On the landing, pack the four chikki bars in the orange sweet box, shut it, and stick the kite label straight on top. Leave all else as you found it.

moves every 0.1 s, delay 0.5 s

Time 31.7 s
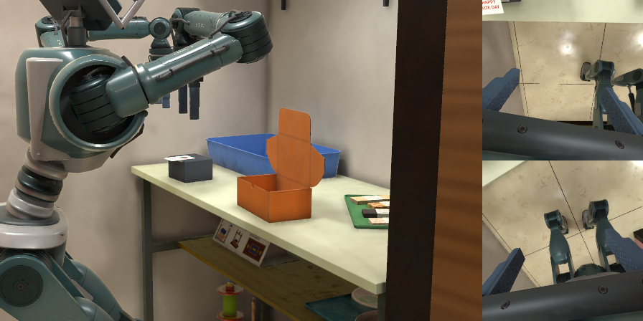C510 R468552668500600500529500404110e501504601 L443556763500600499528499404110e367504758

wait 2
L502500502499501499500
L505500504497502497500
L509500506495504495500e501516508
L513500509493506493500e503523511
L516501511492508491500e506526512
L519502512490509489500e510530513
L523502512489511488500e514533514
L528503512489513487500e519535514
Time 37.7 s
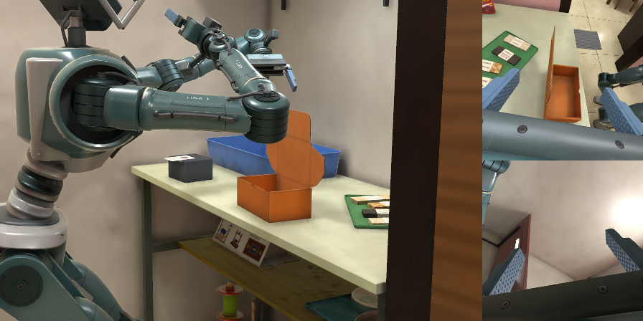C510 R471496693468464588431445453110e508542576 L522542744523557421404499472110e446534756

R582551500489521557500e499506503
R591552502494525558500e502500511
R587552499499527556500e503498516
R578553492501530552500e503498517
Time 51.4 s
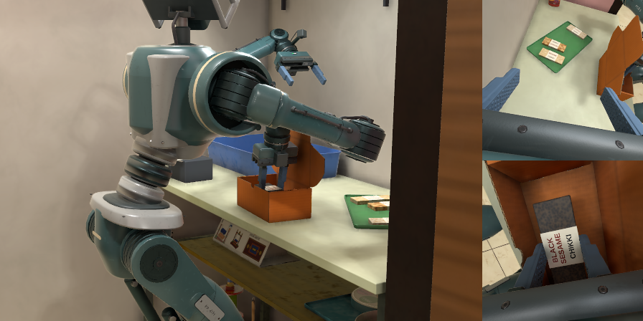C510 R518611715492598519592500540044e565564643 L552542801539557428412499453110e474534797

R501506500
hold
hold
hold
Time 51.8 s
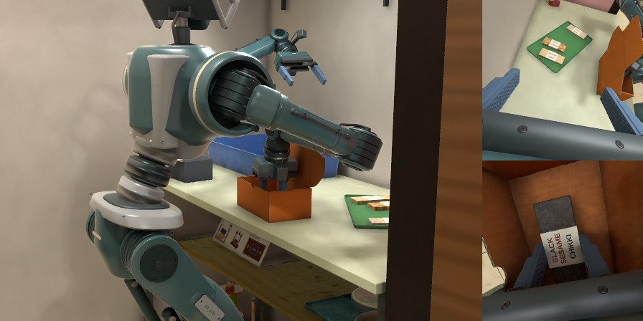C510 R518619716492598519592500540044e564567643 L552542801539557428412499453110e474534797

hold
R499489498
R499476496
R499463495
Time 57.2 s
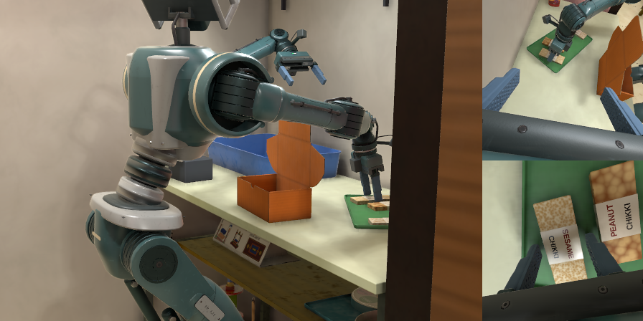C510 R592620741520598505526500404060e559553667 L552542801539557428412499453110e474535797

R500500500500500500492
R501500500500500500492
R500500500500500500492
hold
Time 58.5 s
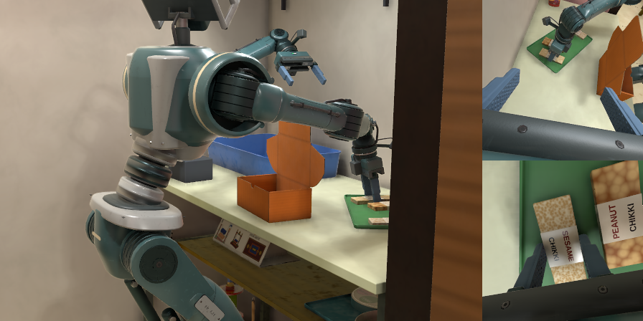C510 R592620741520598506526500404044e558553667 L552542801539557428412499453110e474535797

R494462496500496500500
R488454492500493500500e516475481
R481452486500488500500
R475455482500484500500
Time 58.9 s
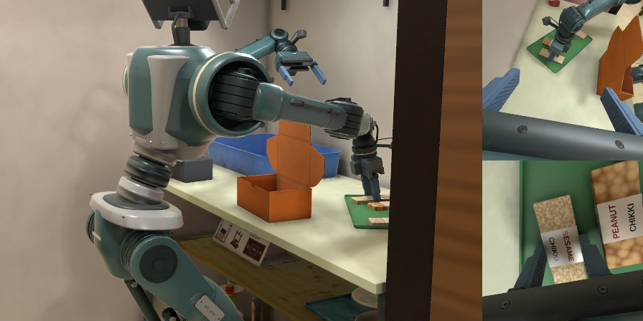C510 R592620740520598505526500404044e559552667 L552542801539557428412499453110e474535797

R472456481500482500500
R471456480499482501500
R471456480499482501500
R472456480499482500500
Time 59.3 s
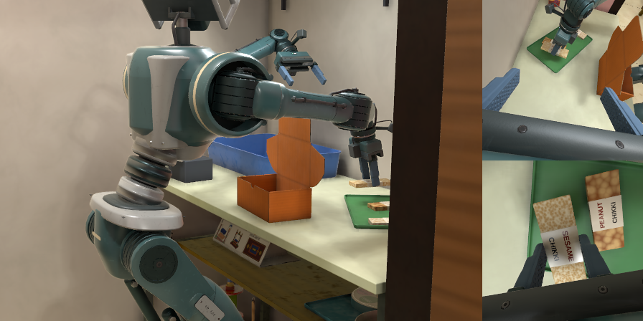C510 R589603738520598507534500406044e565543658 L552542801539557428412499453110e474535797

R472456480500482500500e504478481
R472456480500482500500
R471456480499482500500
R470457481499482501500
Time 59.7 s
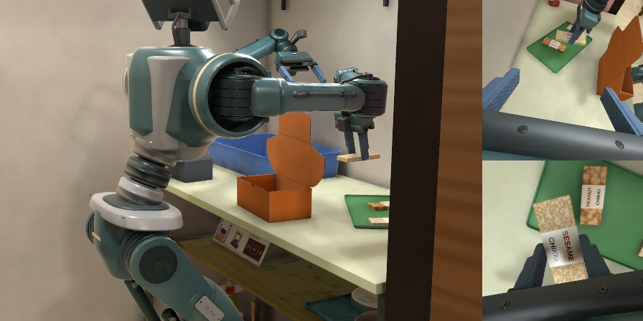C510 R577583730517598512558500418044e570535647 L552542801538557428412499453110e474535797

R467462479500482501500
R463470477500481500500
R459482475499481500500e500490489
R454495474499481500500
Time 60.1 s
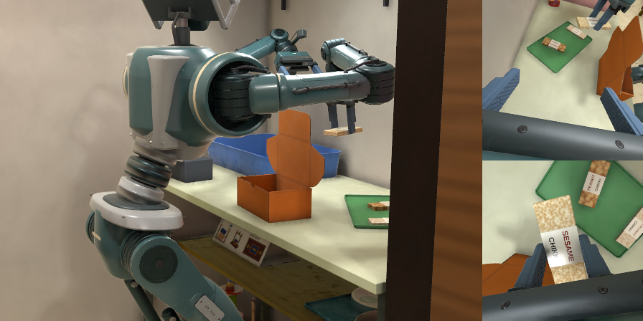C510 R566566722514598516575500434044e571528641 L552542801539557428412499453110e474535797

R452504474500481501500
R453510475500481501500
R461521480499481501500
R470533486499481501500
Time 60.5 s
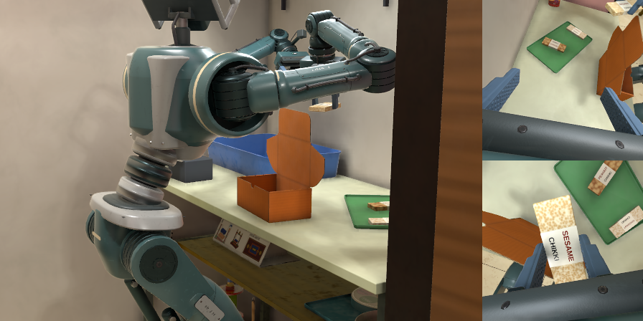C510 R549549712509598520592500460044e571520635 L552542801539557428412499453110e474535797

R482545493500481501500
R491551498500482500500
R495554500500482500500
R495554500500483500500
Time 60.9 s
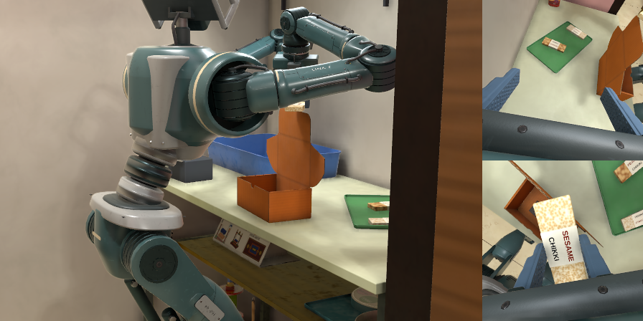C510 R529552701503598521599499488044e572522633 L552542801539557428412499453110e474535797

R495549500500485500500e499528493
R497540500500487500500
R498527500500491500500
R499515500500495500500
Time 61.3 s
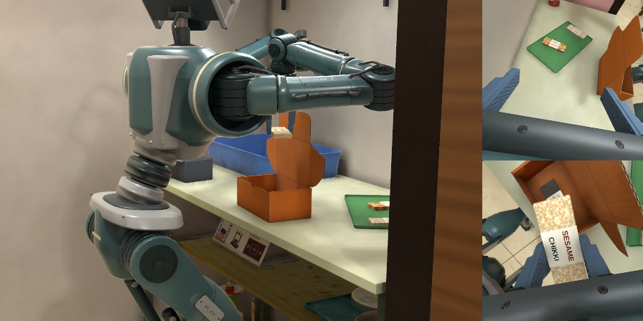C510 R522572698497598520599500516044e573537632 L552542801539557428412499453110e474535797

R500506500
hold
hold
R498501510
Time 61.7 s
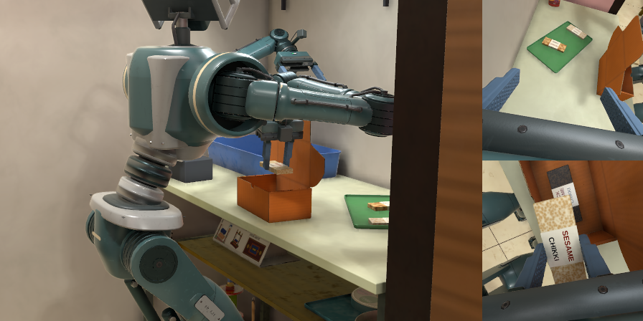C510 R521592698492598519593500537044e572548630 L552542801539557428412499453110e474535797

R496503520
R495505529
R494507533
R495512530501500500500
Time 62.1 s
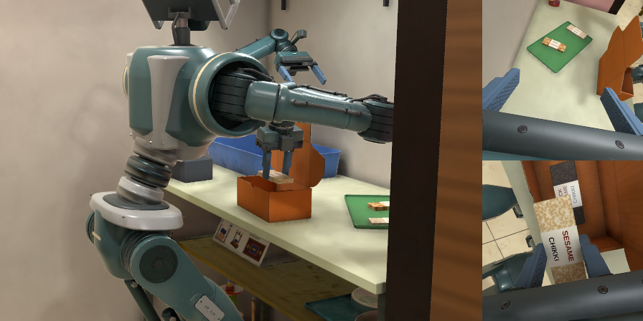C510 R520595698492598519592500540044e572549629 L552542801539557428412499453110e474535797

R497519523
R499525514
R500527507
R500526504
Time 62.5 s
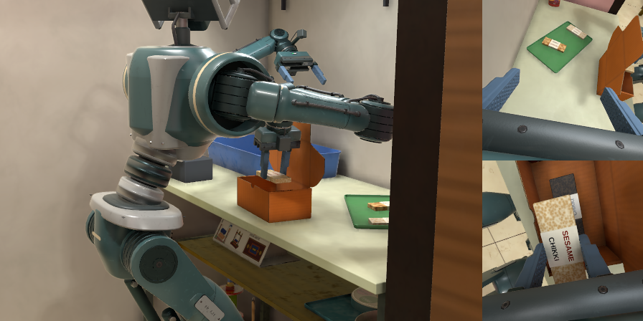C510 R519596708492598519592500540044e570550641 L552542801539557428412499453110e474535797

R501522503
R501517502
R500513501
R500511501
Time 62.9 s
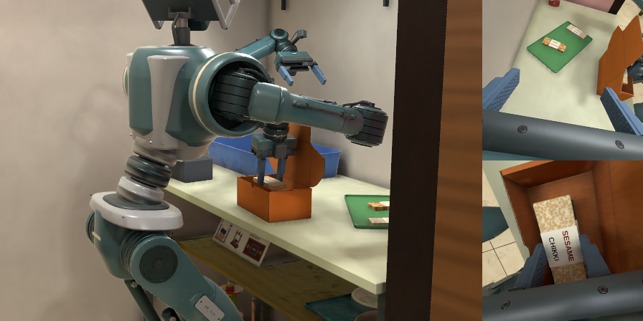C510 R518606716492598519592500540044e567556646 L552542801539557428412499453110e474535797

R500510501500500500513
R500506500
hold
hold
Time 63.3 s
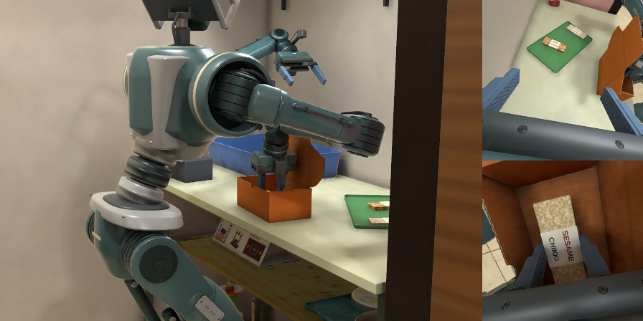C510 R518615718492598519592500540044e566560646 L552542801539557428412499453110e474535797

R500500500
hold
hold
R500489498
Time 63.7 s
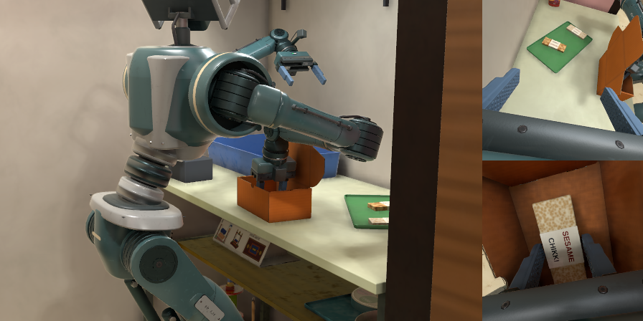C510 R518618718492598519592500540057e566562646 L552542801539557428412499453110e474535797

R499477496
R499464494e507479500
R499456490
R499457480
R500462470500500500503
R503465466500504500500
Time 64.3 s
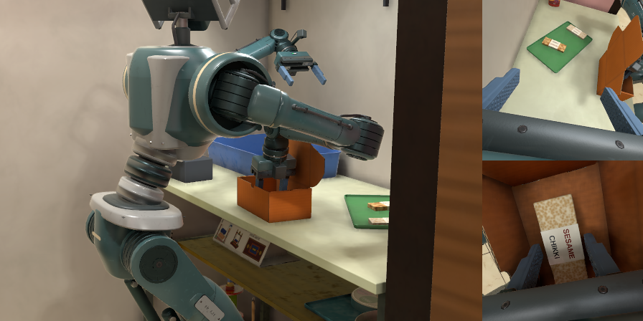C510 R518613717492598520592500540057e566559645 L552542801539557428412499453110e474535797

R507467467499509500500
R511466473499514500500
R514465479500517500500
R520467483500518500500
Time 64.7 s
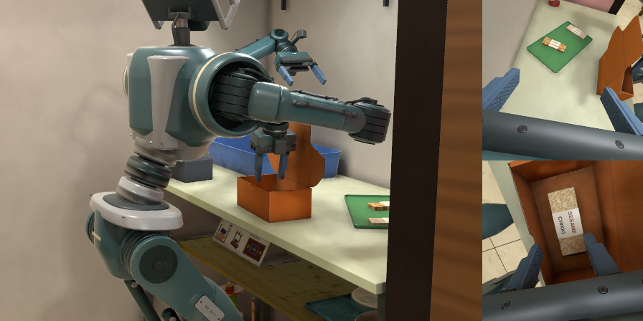C510 R517597711492598520592500540057e569551644 L552542801539557428412499453110e474535797

R526470485500519501500
R532474488500519501500
R536478490499518500500
R539481492499518500500
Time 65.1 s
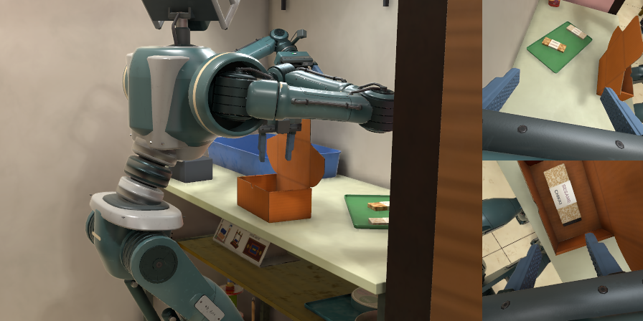C510 R522580697496598521598499521060e573541630 L552542801539557428412499453110e474535797

R540484494500518500500
R539491498500518500500
R537499504500518500500e499498492
R533509511500518500500e500500502
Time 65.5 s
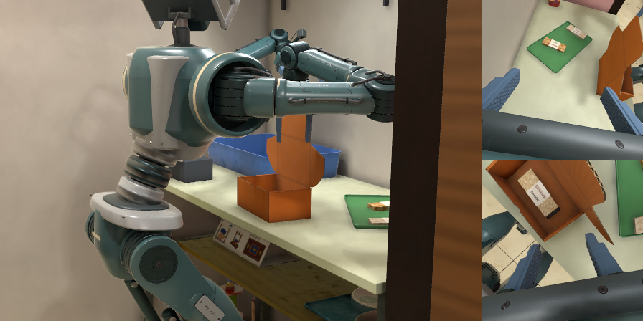C510 R535568691502598521600500493060e573534618 L552542801539557428412499453110e474535797

R531518517500519499500
R529524521500519499500
R528526523500518500500
R527528523501518500500
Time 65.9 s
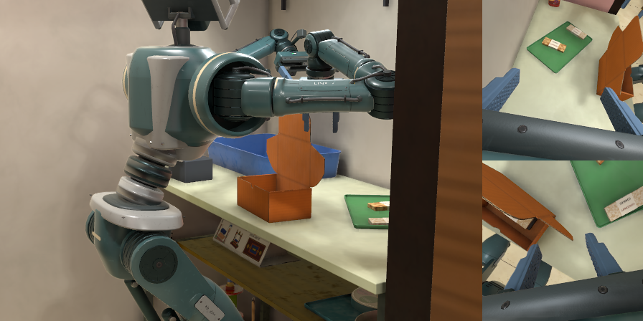C510 R552564690507598520594501466060e572533611 L552542801539557428412499453110e474535797

R527528523501518500500
R527528524500518500500
R527528524500518500500
R527528523500518499500
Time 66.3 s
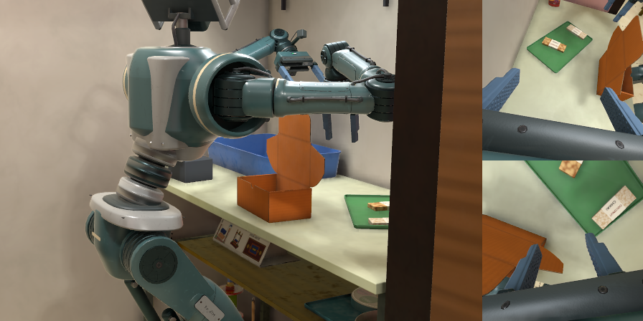C510 R565573698512598517581500441060e573536617 L552542801539557428412499453110e474535797

R527528523501518499500
R526528523501518500500e496510527
R524526522501517500500e495508528
R519520518500513499500e495506524
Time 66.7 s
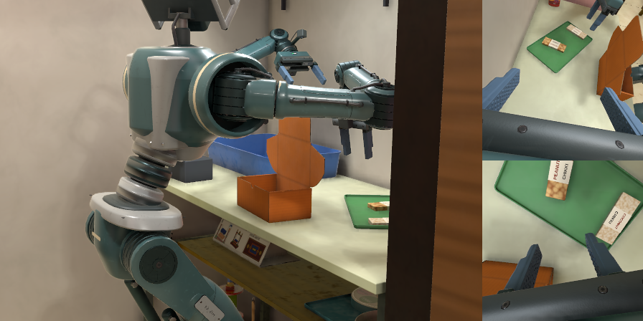C510 R577585708516598513561500421060e573541627 L552542801539557428412499453110e474535797

R513515513500510500500
R508509508501506500500
R504504505501503499500
R502501502
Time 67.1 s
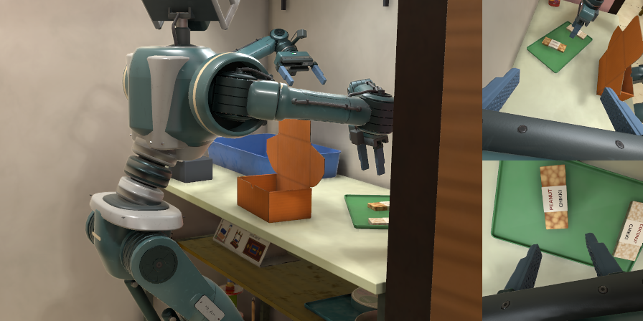C510 R589597718519598508538500407060e571546639 L552542801539557428412500453110e474535797

R500500501500500500500
R500500500
hold
R500501500
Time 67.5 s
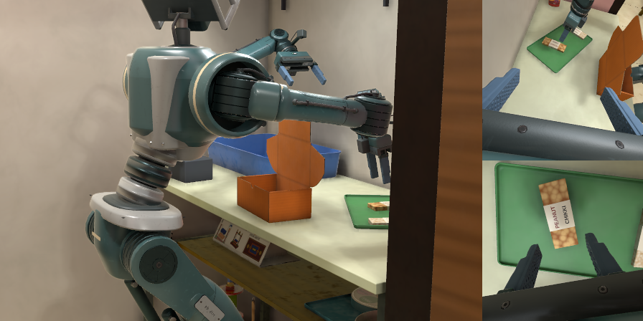C510 R593602721520598506528500404060e570548644 L552542801539557428412499453110e474535797

R504508501
R510515503
R514522504
R516525504500499500500
R513522504
R508517503500500500500
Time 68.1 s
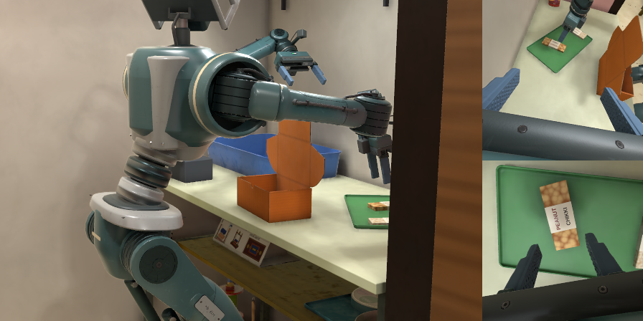C510 R594602722520598506528500404060e570548645 L552542801539557428412499453110e474535797

R503514502
R501513500
R500512500
R500510500
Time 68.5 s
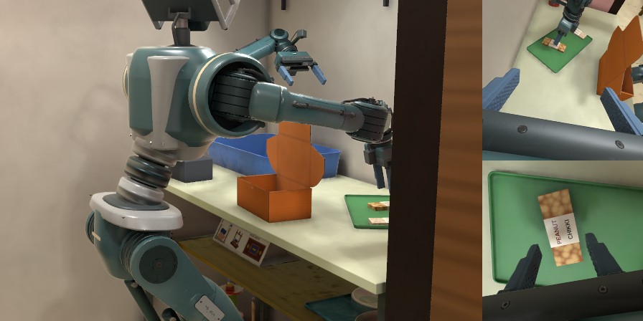C510 R600612723520598506528500404060e567553649 L552542801539557428412499453110e474535797

R500506500
hold
hold
R500500500500500500492
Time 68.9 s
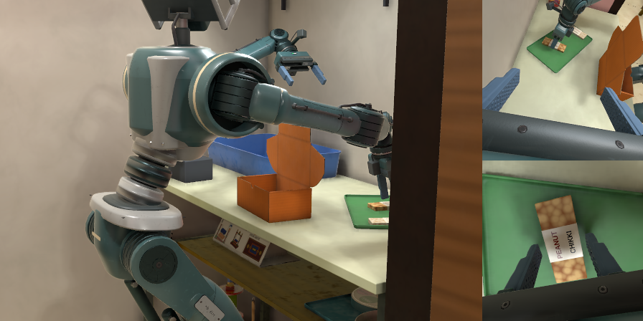C510 R601618724520598506528500404060e566555650 L552542801539557428412499453110e474535797

hold
R500500500500500500492
R500500500500500500492
hold
R500500500500500500492
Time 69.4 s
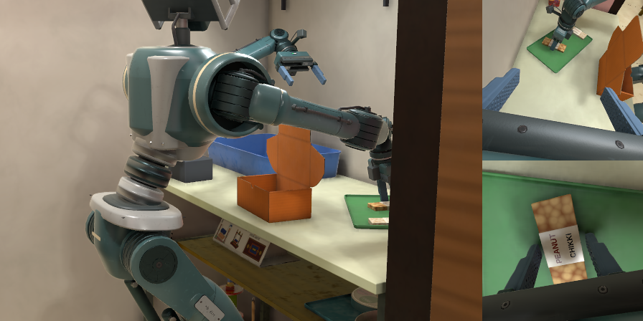C510 R601620724520598506528500404060e566556650 L552542801539557428412499453110e474535797

hold
hold
hold
R500500500500500500492
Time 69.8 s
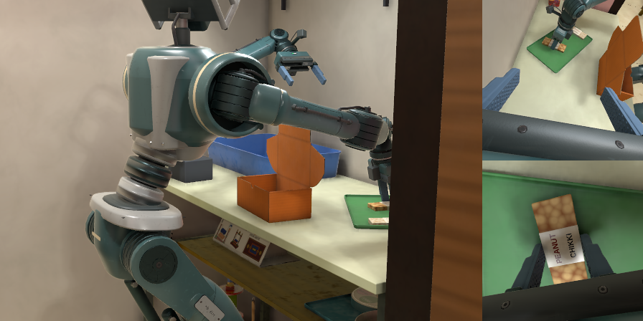C510 R601620724520598506528500404046e566556650 L552542801539557428412499453110e474535797

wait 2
R500488500
R499475499e505486496
R493463496500497500500e508481488
R486457491500492500500e510481481
R478456486500487500500e510482473
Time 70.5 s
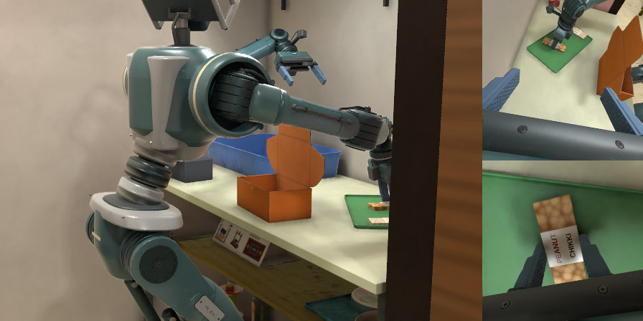C510 R601620724520598506528500404044e566556650 L552542801539557428412499453110e474535797

R471459482500484500500e509484470
R467462480499483500500e507485471
R466462479499482501500e505485475
R466462479499482501500e504482474
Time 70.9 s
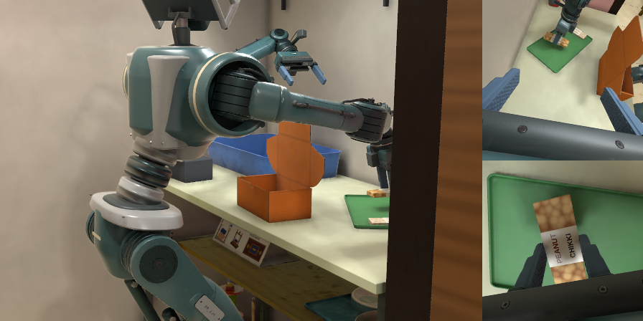C510 R598606722520598507534500406044e569549645 L552542801539557428412499453110e474535797

R466462479500482500500
R466463479500482500500
R466462479500482500500
R466462479499482500500
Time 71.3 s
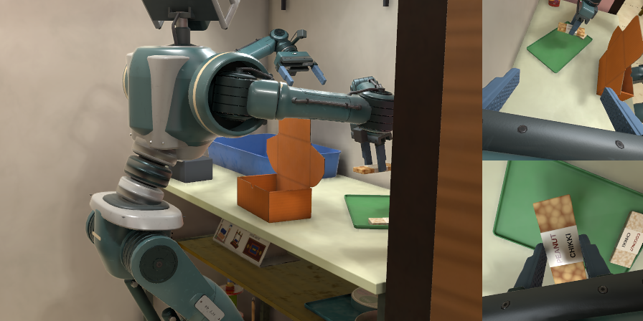C510 R585589714517598512556500417044e572542633 L552542801538557428412499453110e474535797

R466462479499482501500
R465463480499481501500
R463465480500481500500
R457472482500481500500e498482495
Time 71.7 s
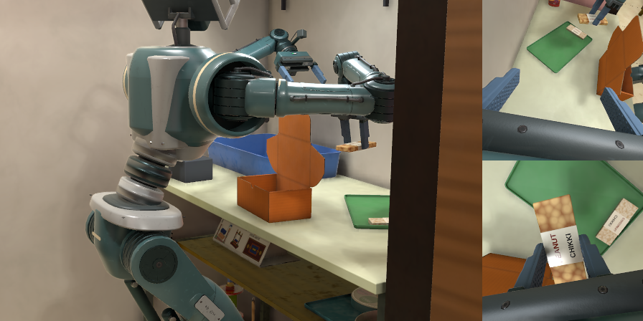C510 R570572705514598517576500435044e573535623 L552542801538557428412499453110e474535797

R453480484500481500500e497477495
R452491488500481501500e497481501
R455504492499481501500e500493508
R465521499499481501500
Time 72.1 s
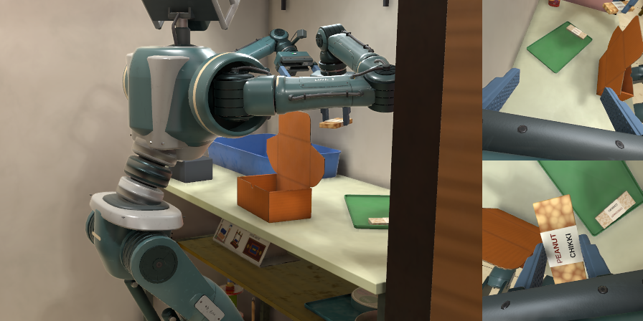C510 R557558697509598519589500455044e573530620 L552542801539557428412499453110e474535797

R475536504500481501500
R482546508500482500500
R486550510500482500500
R488551510500482500500
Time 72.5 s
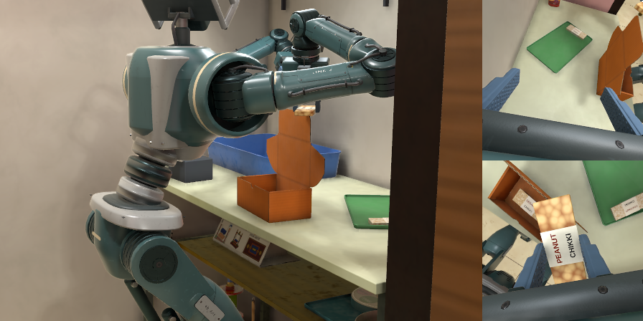C510 R535552690504598521599499485044e572522619 L552542801539557428412499453110e474535797

R489550509501483500500
R490544508501485500500
R491537507500487500500
R494524505500492500500
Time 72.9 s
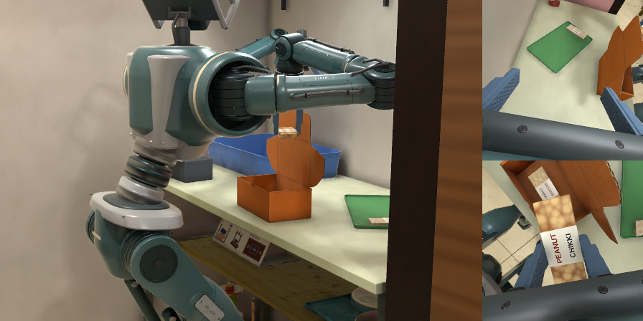C510 R526571693497598520599500513044e573533625 L552542801539557428412499453110e474535797

R497513503500496500500
R499505501500498500500
hold
hold
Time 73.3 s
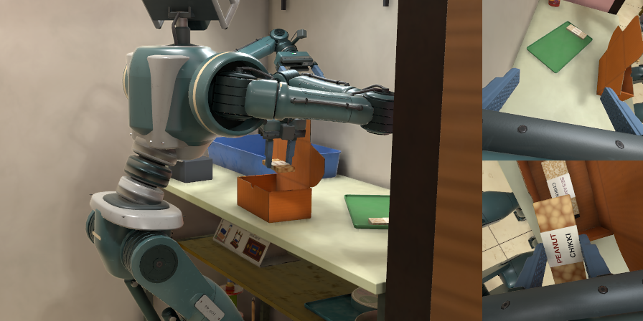C510 R521591697492598519593500536044e572546628 L552542801539557428412499453110e474535797

hold
hold
R499501511
R498504522
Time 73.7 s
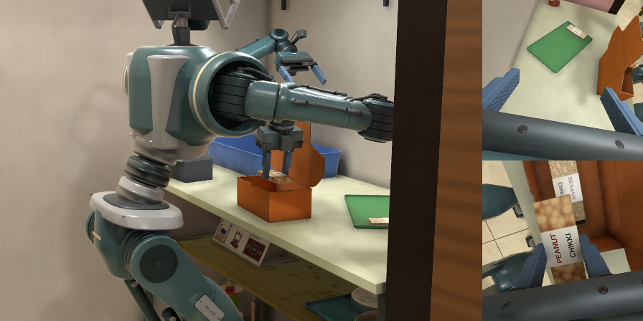C510 R520594698491598519592500540044e572548629 L552542801539557428412499453110e474535797

R496506531500501500500e497501529
R496509534e495501531
R497516527
R499524517
R500527510
R500526506
